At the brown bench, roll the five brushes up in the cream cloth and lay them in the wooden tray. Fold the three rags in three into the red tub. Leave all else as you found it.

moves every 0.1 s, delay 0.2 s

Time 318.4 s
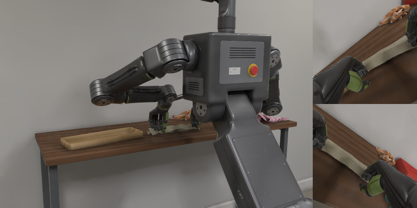C509 R555586613491600503461493592016t515531624i521562625m504562625r488563621l472565610e644558598 L512587594504600508538506408016t515469624i521437625m504438625r487437621l472436609e451535533

R504487504498500499500 L498488499498500499500
R504488503498500499500 L498488499498500499500
R504488502498500499500 L498489499498500499500
R503489502 L498490499498500499500
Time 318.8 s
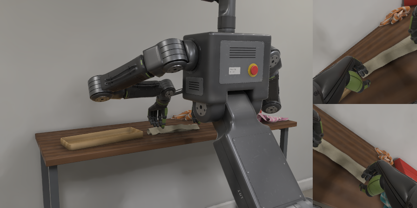C509 R557581614492600500461497592016t515531624i521562625m504562625r488563621l472565610e644556601 L511582594505600505538503408016t515469624i521437625m504438625r487437621l472436609e450531533

R503491502499500500500 L498491499
R502493502499500500500 L499493500499500500500
R502495501499500499500 L500495500
R501497500 L500497500499500500500
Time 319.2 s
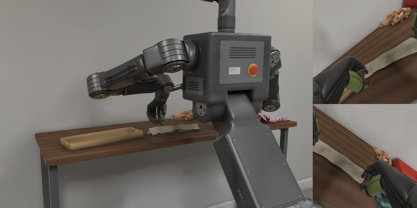C509 R558577615493600498461499592016t515531624i521562625m504562625r488563621l472565610e644555602 L510578594506600503538501408016t515469624i521437625m504438625r487437621l472436609e449529533

hold
L500499499
hold
Rt500494500i500507500m500507500r500507500l500507500 Lt500506500i500494500m500493500r500494500l500493500
R497500499t500488500i500512500m500512500r500511500l500510500 L499499499t500512500i500488500m500488500r500489500l500489500
R493500499500501500500r500511500l500510500 L496499498r500489500l500489500
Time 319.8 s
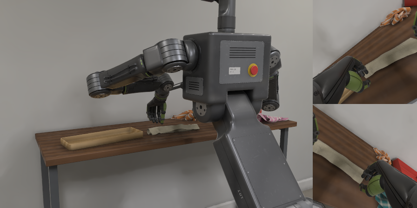C509 R558576616493600498461500592016t515531624i521562625m504562625r488563621l472565610e643554603 L510578594506600502538500408016t515469624i521437625m504438625r487437621l472435609e449528534

R488500499501501499500 L494498498500500501500
R483500499501501498500t500498500l500503500 L492498497500500502500t500502500
R481499499501501498500 L490498497500500502500
R480500499501501498500 L490498497499500502500
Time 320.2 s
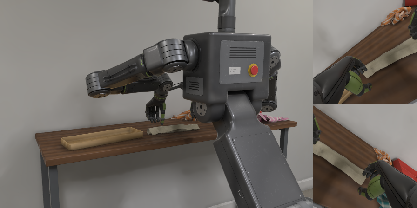C509 R554577615494600498462500593039t515519624i521574625m504574625r488575621l472576610e636557604 L508577594505600502538500408039t515481624i521426625m504426625r487425621l472424609e448527532

R480500499501501498500e474502505 L490497497
R480501499501501498500e474501505 L490497497499500502500
R480500499501501499500 L490497497
R481502499501501499500 L490498497500500502500e494492493
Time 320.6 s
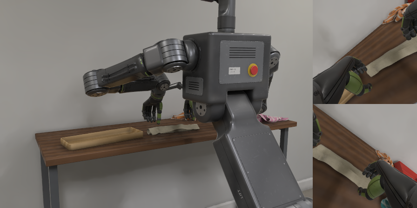C509 R546577616498600499464500593040t515519624i521574625m504574625r488575621l473577610e625558606 L504577593503600501538500408040t515481624i521425625m504426625r487425621l472423609e446526529

R484505499501501499500 L487497497
R486510499 L485497496
R488512499 L484496496
R491513499 L484496496
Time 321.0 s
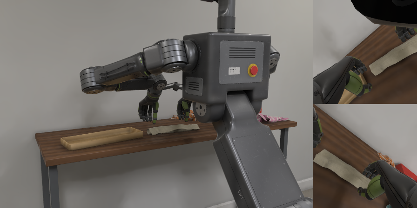C509 R538579616500600500465500594040t515519624i521574625m504574625r488575621l473577610e617559605 L498576592500600501538501408040t515481624i521425625m504426625r487425621l472423609e443522524

R494510499 L487497497
R496507500 L492498498
L497498499
hold
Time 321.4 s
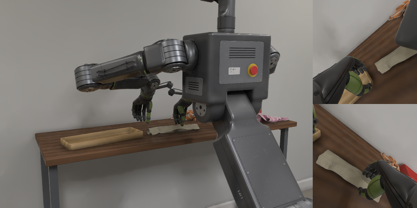C509 R534584615500600500465500594040t515519624i521574625m504574625r488575621l473577610e615561604 L492575590501600501538501408040t515481624i521425625m504426625r487425621l472423609e441520518

hold
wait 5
R502499499t500505500i500495500m500496500r500495500l500497500
R502500498
R502500497t500505500i500495500m500496500l500497500
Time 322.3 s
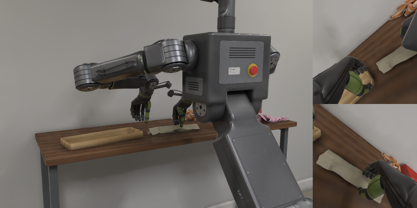C509 R533585616500600500465500594040t515519624i521574625m504574625r488575621l473577610e615561604 L491575590501600501538501408040t515481624i521425625m504426625r487425621l472423609e441520518

R502499497t500504500i500495500m500496500r500495500l500496500
R502499497t500504500i500495500m500496500
R502499498t500504500i500495500m500496500r500495500l500496500
R503500498t500504500i500495500m500496500r500495500l500495500
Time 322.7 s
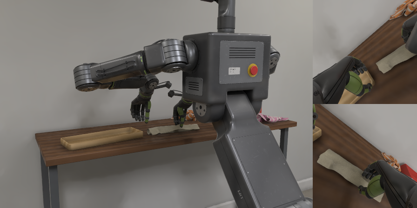C509 R534585615500600500465500594027t515525624i521567625m504568625r488568621l473572610e615561603 L491575590501600501538501408040t515481624i521425625m504426625r487425621l472423609e441520518

R503500498t500504500i500495500m500496500r500495500l500495500
R502499497t500504500i500495500m500496500r500495500l500494500
R502499497t500504500i500495500m500496500r500495500l500494500
R502500497499500500500t500504500i500495500m500496500r500495500l500494500
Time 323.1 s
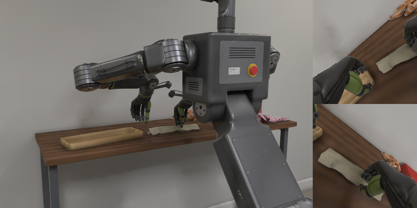C509 R535586614500600500465499594017t515530624i521561625m504563625r488562621l473567610e616562603 L491575590501600501538501408040t515481624i521425625m504426625r487425621l472423609e441520518

R503500498t500504500i500495500m500496500r500495500l500494500
R503499498t500504500i500494500m500495500r500495500l500494499
R503499498t500504500i500494500m500495500r500495500l500494499
R502500497t500504500i500494499m500495500r500495500l500494500
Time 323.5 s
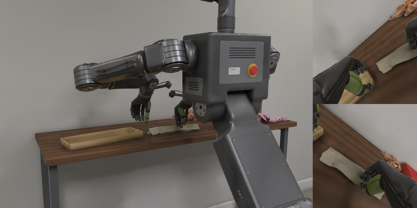C509 R535586613500600500465500594007t515535624i521555626m504559625r488556622l473559610e616562603 L491575590501600501538501408040t515481624i521425625m504426625r487425621l472423609e441520518

R502500497t500504500i500494498m500495500r500495500
Rt500505500m500495500r500495500l500495500
Rt500506500m500495500r500496500l500496500
Rt500507499m500495500
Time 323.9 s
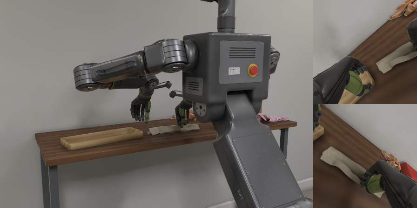C509 R536586612500600500465500594000t515538625i521550625m504552625r488550622l473553610e617562602 L491575590501600501538501408040t515481624i521425625m504426625r487425621l472423609e441520518

Rt500508499
Rt501509497i499497499m500498498
Rt502517494i499493497m500496497
Rt503525490i498488496m500493496
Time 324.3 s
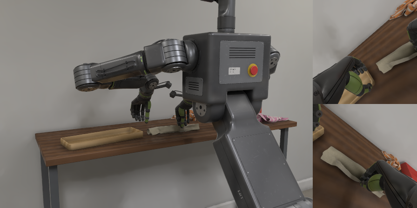C509 R536586612500600499465500594000t514539626i522550625m504550627r488547622l473549610e617562602 L491575590501600501538501408040t515481624i521425625m504426625r487425621l472423609e441520518

Rt503525489i498487495
hold
hold
Rt504522491
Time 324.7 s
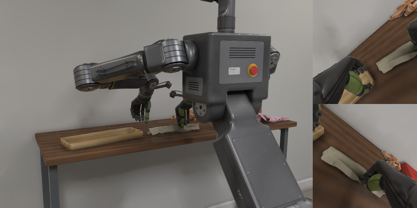C509 R536586612500600499465500594000t513544624i519551626m503550626r488547622l473549610e617562602 L491575590501600501538501408040t515481624i521425625m504426625r487425621l472423609e441520518

hold
hold
Rm502492496
hold
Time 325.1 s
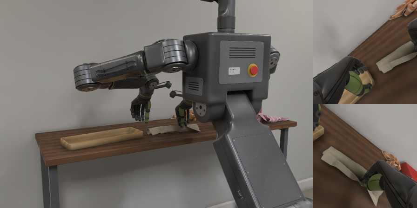C509 R536586612500600499465500594000t513544624i519551626m502550626r488547622l473549610e617562602 L491575590501600501538501408040t515481624i521425625m504426625r487425621l472423609e441520518

hold
hold
hold
hold
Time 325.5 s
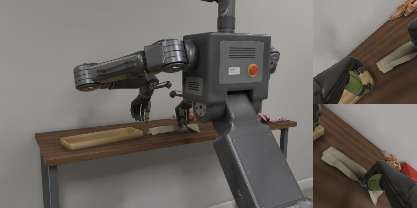C509 R536586612500600499465500594000t512544624i519551626m503551627r488547622l473549610e617562602 L491575590501600501538501408040t515481624i521425625m504426625r487425621l472423609e441520518

hold
R502499498501500500500
R504499496
R505500493502500500500
R506500491503500501500
R506500490503500501500
R506501491502500501500
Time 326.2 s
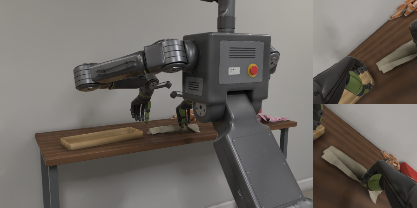C509 R537586610500600502465498594000t512544624i519551626m503551627r488547622l473549610e618563601 L491575590501600501538501408040t515481624i521425625m504426625r487425621l472423609e441520518

R506502492502500501500e505500499
R506504492502500501500
R506505493502500501500
R505506493502500501500
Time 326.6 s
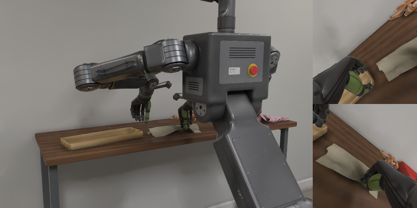C509 R539587606498600505465494594000t512544624i519551626m503551627r488547622l473549610e620564600 L491575590501600501538501408040t515481624i521425625m504426625r487425621l472423609e441520518

R504504495
R503503496501500500500
R502501498
hold
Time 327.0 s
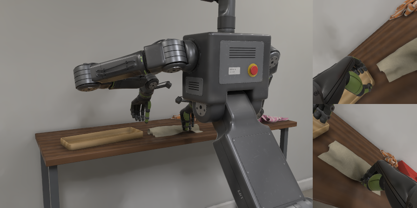C509 R541589604497600508465492593000t512544624i519551626m503551627r488547622l473549610e622565599 L491575590501600501538501408040t515481624i521425625m504426625r487425621l472423609e441520518

hold
hold
Rt505519492i501488495m501493496r500501500l500501500
R501499499t504507496i501497498m501501497r499507500l499507501
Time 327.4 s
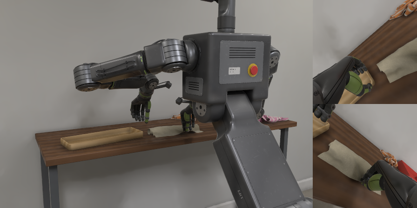C509 R541590604497600508465491593000t512544624i519551626m503551627r488547622l473549610e622565598 L491575590501600501538501408040t515481624i521425625m504426625r487425621l472423609e441520518

Rt502493500i501507500m501510500r500510500l499512500
Rt501487501i500511500m501512500r500513500l500514500
Rt502485501i500511499m500510499r500510500l500509499
Rt501491500i500507499m500504499l501505499
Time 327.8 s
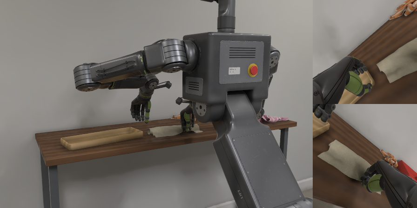C509 R541590604497600508465491593004t514539624i521557626m504559626r487556622l472560610e622565598 L491575590501600501538501408040t515481624i521425625m504426625r487425621l472423609e441520518

Rt500497500i500502500r500503500
Rm500499500l500501500
Rt500501500
hold
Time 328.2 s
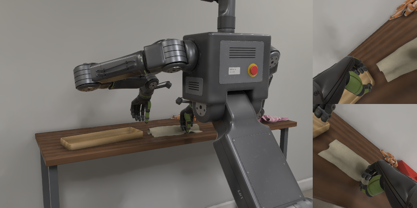C509 R541590604497600508465491593018t515530624i521563625m504563625r487563622l473565609e622565598 L491575590501600501538501408040t515481624i521425625m504426625r487425621l472423609e441520518

hold
R501494500t500488500i500512500m500512500r500511500l500511500 L502499500t500512500i500488500m500488500r500488500l500488500
R501488500t500488500 L503499501499500501500t500514500i500486500m500486500r500486500l500487500
R502481500r500510500l500510500 L503499502
R503477502i500503500 L504499503
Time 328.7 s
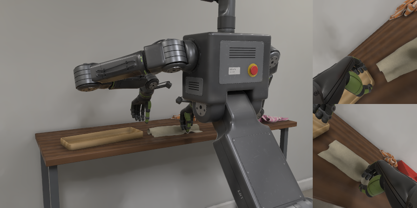C509 R541588604497600508465491593033t515523624i521571626m504571625r487571622l472573609e621565599 L491575591500600500538500408057t515489624i521416626m504417625r487416622l472413610e441520519

R508475506499498500500 L510499507l500499500
R514476512499496499500 L516500510
R521480518498495499500e522484516 L521500513
R525483522497495499500e531481515 L524500516
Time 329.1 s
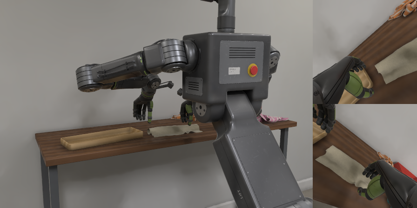C509 R544578606498600507462492592040t515519624i521574625m504574625r487575622l472577609e622562602 L495575593500600500538500408068t515495624i521412625m504412625r487411621l472410609e443522524

R527484523497494499500 L526500517
R527484523498493499500 L526501516
R526485523498493499500 L525501515e518505530
R526486523498494499500 L525501515e517503528
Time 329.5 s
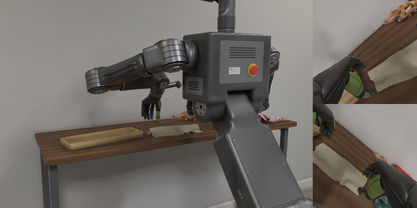C509 R555571616499600503454497589040t515519624i521574625m504574625r487575622l472577609e636553607 L505576601499600500538500408068t515495624i521412625m504412625r487411621l472411609e449526537

R527487522498494499500 L524502514499500500500
R528489522499494500500 L522505513
R530492521499494500500 L521506512499500499500
R530493521500494500500 L521506512
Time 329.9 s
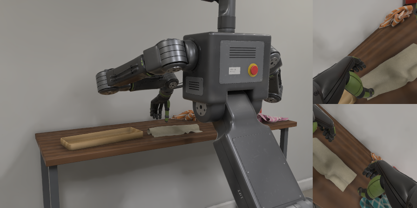C509 R567566626500600500446500584040t515519624i521574625m504574625r487575622l472577609e653542608 L516578607499600499538499408068t515495624i521412625m504412625r487411621l472411609e457528548

R529493521500494500500 L520506512
R529493520500494500500 L519507511499500500500
R526494518500495500500 L517506509499500499500
R521494515500496500500 L514505507e513501511
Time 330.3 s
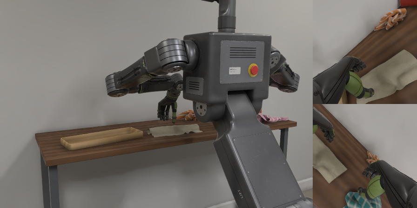C509 R580563636500600500438500578040t515519624i521574625m504574625r487575622l472577609e669529602 L525581613500600497538497408068t515495624i521412625m504412625r487411621l472411609e465531556

R515495510500497500500 L510503505
R511496507 L507501504500500500500
R505498503501499500500
hold
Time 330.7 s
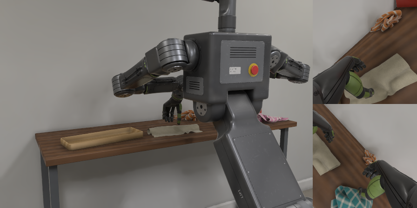C509 R587562641500600500434500575040t515519624i521574625m504574625r487575622l472577609e676520599 L530583616501600497538497408068t515495624i521412625m504412625r487411621l472411609e470532559

R500499499500500500500
hold
L500500499
hold
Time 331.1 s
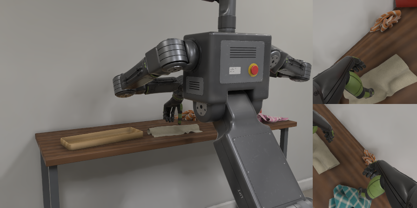C509 R588562641500600500434500575040t515519624i521574625m504574625r487575622l472577609e676519598 L530583616501600497538497408068t515495624i521412625m504412625r487411621l472411609e470532559

L500499499
R499499498 L499498499
L498498498
L498499498
hold
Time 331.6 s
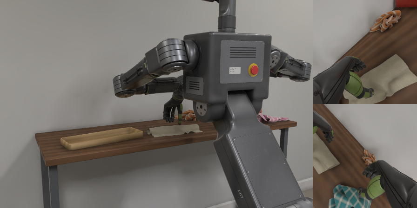C509 R588562641500600500434500575040t515519624i521574625m504574625r487575622l472577609e676519598 L530583616501600497538497408068t515495624i521412625m504412625r487411621l472411609e470532559

hold
L500502499t500503500i500497500m500497500r500497500l500496499
L500505499
L500507499
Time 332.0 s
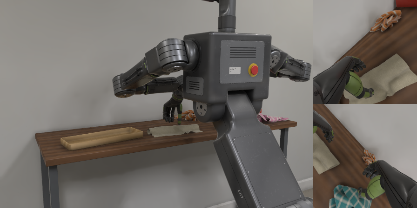C509 R588562641500600500434500575040t515519624i521574625m504574625r487575622l472577609e676519598 L530583616501600497538497408069t515495624i521411625m504411625r487410621l472410609e470532559

L499509498
L499510498501500500500
L499510499
L500510499
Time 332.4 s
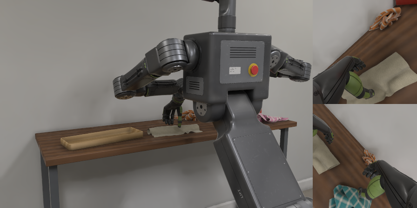C509 R588562641500600500434500575040t515519624i521574625m504574625r487575622l472577609e676519598 L530587616501600497538497408073t515498624i521409625m504409625r487408621l472407608e470534558

L500510499501500500500
L500508499
L500506498
hold
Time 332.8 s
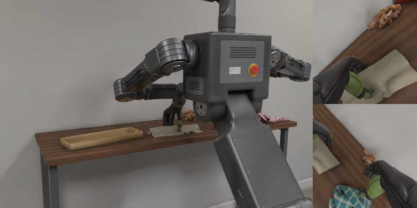C509 R588562641500600500434500575040t515519624i521574625m504574625r487575622l472577609e676519598 L530592616501600498538498408073t515498624i521409625m504409625r487408621l472407608e471536557

L499500499
hold
hold
Lt500494500i500505500m500505500r500505500l500508501
Ll501509501
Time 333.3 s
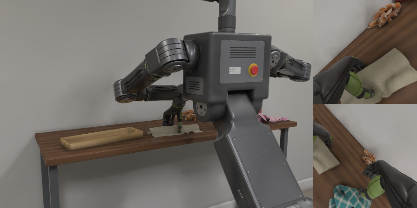C509 R588562641500600500434500575040t515519624i521574625m504574625r487575622l472577609e676519598 L530593616501600498538498408073t515498624i521409625m504409625r487408621l472407608e471537557

Lt500494500i500505500m500505500r500505500l500508501
Lt500495500i500505500m500505500r500505500l500506500
Lt500495500i500505500m500505500r500505500l500506500
Lt500495500i500505500m500505500r500505500l500505500
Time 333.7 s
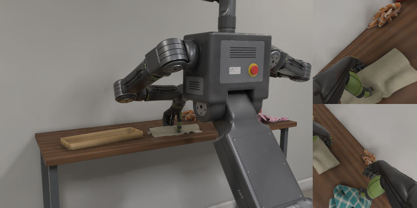C509 R588562641500600500434500575040t515519624i521574625m504574625r487575622l472577609e676519598 L530593616501600498538498408061t515491624i521415625m504415625r487414621l472417609e471537557

Lt500496500i500505500m500505500r500505500l500506500
Lt500496500i500505500m500505500r500505500l500506500
Lt500496500i500505500m500505500r500505500l500506500
Lt500496500i500505500m500505500r500505500l500505500
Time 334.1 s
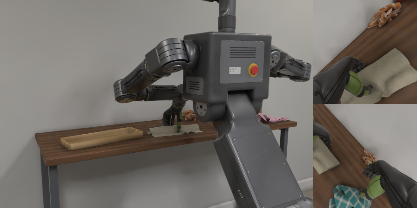C509 R588562641500600500434500575040t515519624i521574625m504574625r487575622l472577609e676519598 L530593616501600498538498408049t515486624i521421625m504421625r487421621l472425609e471537557

Lt500496500i500505500m500505500r500505500l500505500
Lt500496500i500505500m500505500r500505500l500505500
Lt500496500i500505500m500505500r500505500l500505500
Lt500495500i500506500m500499500r500505500l500505500
